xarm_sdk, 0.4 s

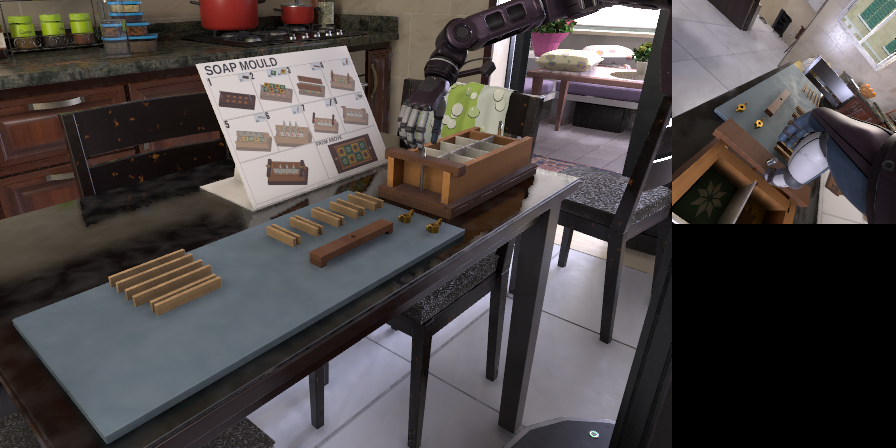R 272 -403 892, 3 2 -100, 85 53 4, 40, tips 13 13 104, 18 66 106, 3 65 105, -11 65 102, -23 68 92. Base. Camera 719 471 1166, -27 -87 -42, -96 30 -1
arm.set_servo_cartesian([271.7, -402.6, 892.4, 177.8, -0.3, 121.7])
arm.set_gripper_position(418)
arm.move_thumb(12.7, 13.2, 104.5)
arm.move_index(17.6, 65.6, 105.7)
arm.move_middle(3.0, 65.3, 105.3)
arm.move_ring(-10.6, 65.5, 102.1)
arm.move_little(-22.9, 67.9, 91.9)
base.move(0.0, 0.0, 0.0)

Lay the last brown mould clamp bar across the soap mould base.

arm.set_servo_cartesian([272.1, -397.3, 924.0, 176.2, -0.4, 108.2])
arm.set_gripper_position(425)
arm.move_thumb(12.8, 12.6, 104.5)
arm.move_index(17.6, 66.1, 105.7)
arm.move_middle(3.0, 65.6, 105.2)
arm.move_ring(-10.6, 65.9, 102.1)
arm.move_little(-22.9, 68.3, 91.9)
base.move(0.0, -0.1, 0.0)
